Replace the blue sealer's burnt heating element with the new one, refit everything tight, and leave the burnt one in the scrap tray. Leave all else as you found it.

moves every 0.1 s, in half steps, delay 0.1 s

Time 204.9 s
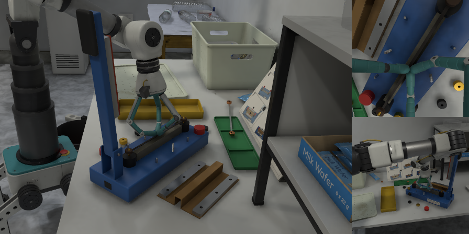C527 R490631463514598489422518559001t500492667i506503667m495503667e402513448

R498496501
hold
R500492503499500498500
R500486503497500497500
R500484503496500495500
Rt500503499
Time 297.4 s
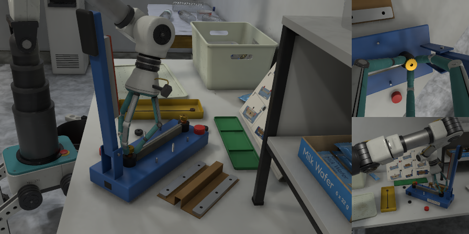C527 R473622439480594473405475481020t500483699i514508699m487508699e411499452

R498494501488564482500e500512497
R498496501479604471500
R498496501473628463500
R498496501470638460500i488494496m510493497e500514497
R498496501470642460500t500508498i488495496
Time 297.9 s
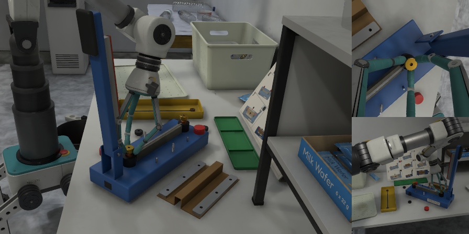C527 R473622439480594473406490534020t500484699i515507700m487509699e410500452

R498496501472642459500i487495496m509492497
R497496500472642459500i487496496e500514497
R497496500469642458500t500507498i488497496m508492497
R498498501470644460500
R498498501470644460500e503516497
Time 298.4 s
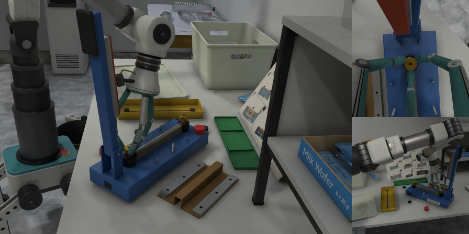C527 R473622439481594473476522594020t500484699i514508699m486509699e409502451

R498498501470644460500
R498496501469644458500
R498496501469642458500i491497497m509492496e500514497
R498496501469642458500
R498498501472642459500
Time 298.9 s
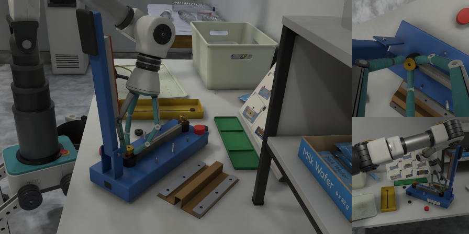C527 R473622439480594473568533565020t500483699i514508698m486508699e409503451

R497498500472644459500t500509497i490496498m510492497e497516497
R497498500472644459500
R497498500470644460500
R498498501470642460500i488494497m512492495e500516497
R498498501469642458500i487493496
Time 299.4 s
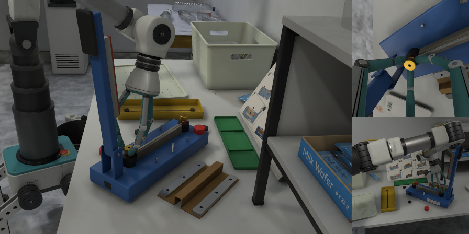C527 R473622439480594474596512473019t500484699i514509699m486508700e407505450

R498498501469642458500
R498496501469644458500m512491494e499512498
R498496501470644460500t500509497i486495495m513491494
R498496501472644459500e497520497
R498496501470642457500
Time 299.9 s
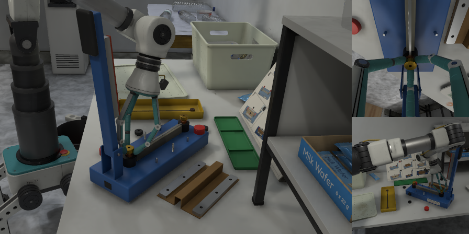C527 R473622439480594473531480407019t500485698i514508699m486508700e406507450

R498496501469642458500t500506499i489496497m510492496
R498496501469642458500e502514499
R498498501475620466500m511491495
R498498501484580477500m510492495
hold
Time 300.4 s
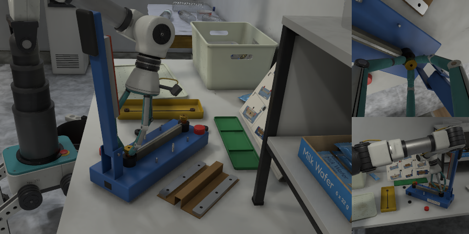C527 R473622439481594473441467426019t500483699i514508700m487509700e405510449

hold
Rt500509497i486496495m510489495
Rt500510497i485496495m511488495
Rt500508498i488496496m509491496
R498496501498496501500t500502500i496499499m503497499
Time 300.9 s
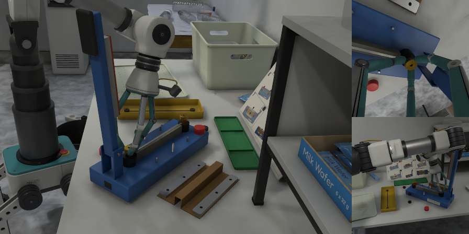C527 R473622439481594473432468434019t500484699i514508700m487509699e405510449

R498496501501486504500t500499500i501500500m500501500
R498496501508452514500t500499500i501501500m499501500
R498496501517414525500t500498500i502501500m499501500e508500501
R498496501525384534500t500498500i502501500m498501500
R498496501527370537500t500497500i503502500m498501500
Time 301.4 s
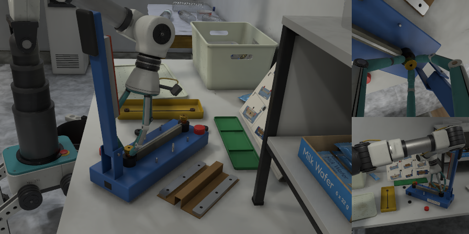C527 R473622439480594473456467417024t500481699i516509700m485511700e405509449

R498498501529364539500t500499500e513494503
R497498503527370537500t500499500i502502500m498500500
R497498503520404528500m498500500
R498498501511444517500
Ri500500499
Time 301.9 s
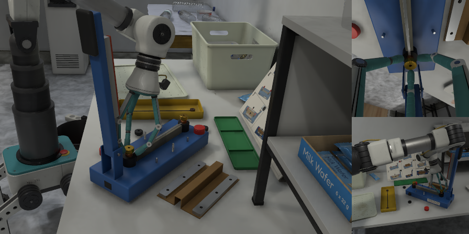C527 R473622439480594473538482409030t500479699i520511700m482511700e406508449

hold
Rm499499500
hold
Rt500505500i496498500m504497500
hold
Rt500505500i496498500m505497500
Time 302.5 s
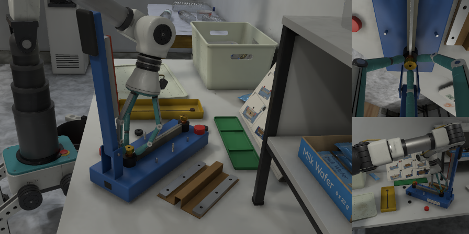C527 R473622439480594473544484412025t500482699i517510699m483509700e407507450

Rt500499500i496498500m505497500
Rt500499500i496498500m501500499
Rt500504499i497499499m504498498
Rt500510497i491495496m511494495
Rt500511497i488493495m514492495
R498498501497510497500m514492495
R498496501494526492500
R498496501493534488500
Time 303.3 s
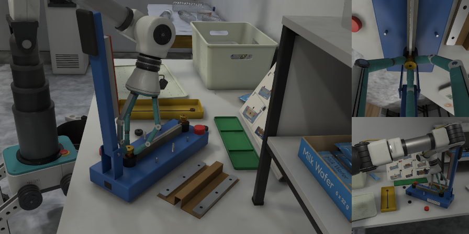C527 R473622439480594473543484411019t500484699i514508699m486508699e407507450

Ri488494496
R498498501496516495500
R498498501499506498500t500511496i485495495m513489494
Rt500513496i483495494m514488494
Rt500514495i481494493m516487493
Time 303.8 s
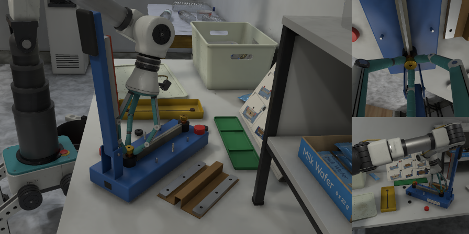C527 R472622439480594473528479406019t500484699i515507699m487509699e406507450

R498496501499504498500t500513496m516486493
R498496501495518494500
R498496501492534491500e502512499
R498496501492532491500
R498498501495522494500
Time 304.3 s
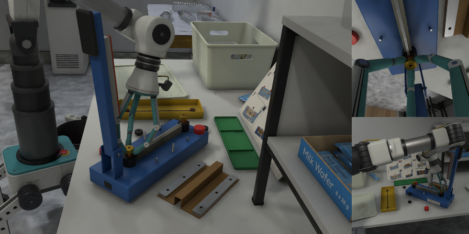C527 R472622439481594473521477405019t500484699i515507699m487509699e406507450

Ri481495494
hold
Ri480496494m515485493
hold
Rt500507498i490497497m508492497
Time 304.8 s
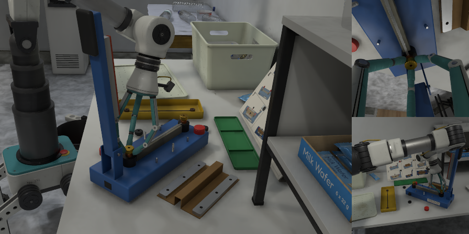C527 R472622439481594473511475404019t500484699i515507699m488509699e406508449

R498496501500500500500t500499500i500499500m501500500
R498496501501496502500i501500500m499500500
R498496501503490503500t500499500i501501500m499501500
R498496501506466511500t500498500i501501500m498501500
R498496501514430520500t500498500i502502500m498501500
R498496501521396529500t500497500i502502500m497501500e510496502
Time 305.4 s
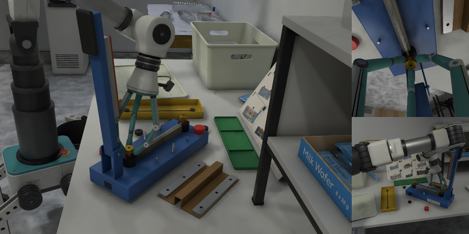C527 R472622439480594473517476404024t500482699i517508700m486511700e406508449

R498496501525378534500m497501500
R498494501527370537500i501501500m497500500
R498494501526368538500t500499501e510494502
R499486506522388534500i500501500
R506474513515426521500t500499500i500501500
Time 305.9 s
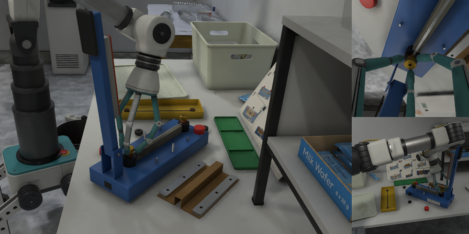C527 R473622439480594473582501443031t500478699i519510700m481512700e407506450

R500464528
R485462548
R460476571503494500500
R435494588504494499500e465488498
R418520599509492498500e462490497
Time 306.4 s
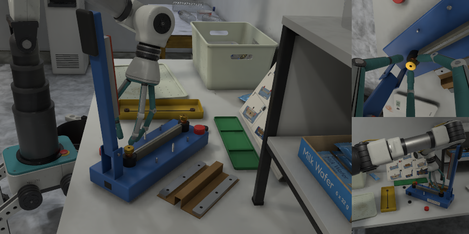C527 R472617445481594473595512472032t500478699i519511700m481512700e405504450

R414546603512488498500e466496496
R419570597515484496500e480500498
R424590587516482495500e497508500
R439584567515484496500e504510499
R461558544
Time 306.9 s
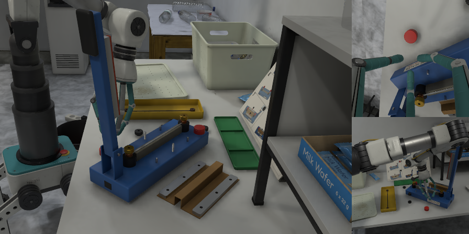C527 R457626464485596478598511482032t500478699i519511700m481512700e399502450

hold
hold
hold
hold
hold
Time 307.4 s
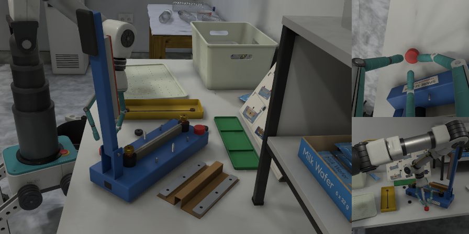C527 R452634470487597481598511486032t500478699i519511700m481512700e399503449

hold
hold
R501498502
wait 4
R496518498t500495500i505503500m495502500
R492538496t500493500i506504500m493503500
